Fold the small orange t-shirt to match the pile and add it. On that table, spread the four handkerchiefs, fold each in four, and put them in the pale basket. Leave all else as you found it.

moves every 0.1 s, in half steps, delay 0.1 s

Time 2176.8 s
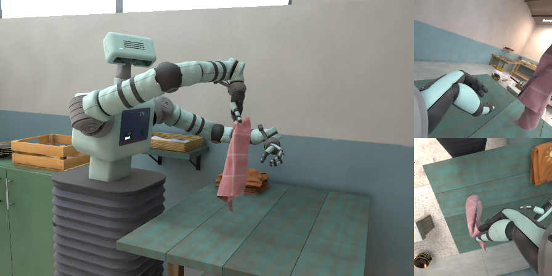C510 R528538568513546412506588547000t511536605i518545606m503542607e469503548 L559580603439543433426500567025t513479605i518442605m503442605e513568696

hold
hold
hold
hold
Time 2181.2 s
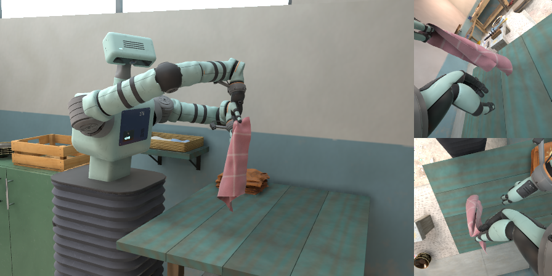C510 R528538568513546412506588547000t511536605i518545606m503542607e469503548 L530577601519598497485506599023t513478605i518443605m503443605e518549697

L475494486498516473500
L475494486498514471500
L476492484498514471500
L476490484498514473500
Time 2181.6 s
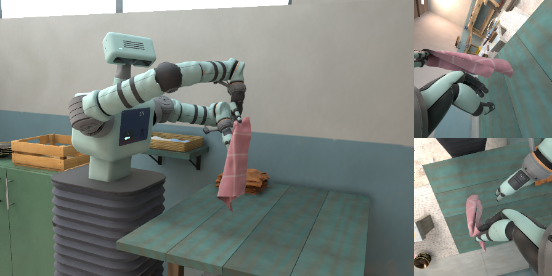C510 R528538568513546412506588547000t511536605i518545606m503542607e469503548 L526576598539592492498509600023t513478605i518443605m503443605e518551695

L475490482498516473500
L475490482498516473500
L476490480498514473500
L476490480498514473500
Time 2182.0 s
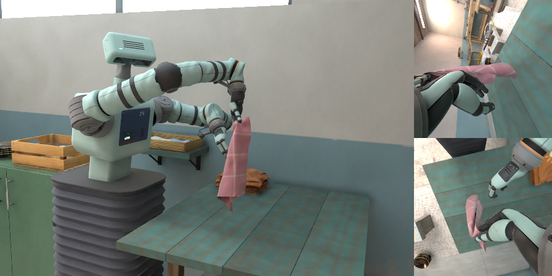C510 R528538568513546412506588547000t511536605i518545606m503542607e469503548 L522574594556581485512510599023t513478605i518443605m503443605e519554692

L475490477498516473500
L475490477498516471500
L476490478498514471500
L477490476498514473500
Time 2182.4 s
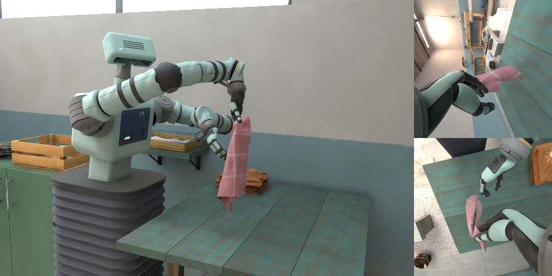C510 R528538568513546412506588547000t511536605i518545606m503542607e469503548 L517572589570567476525508596023t513478605i518443605m503443605e520558687

L478488474498516473500
L478488474498516473500
L478490474498514473500
L483492478498512478500
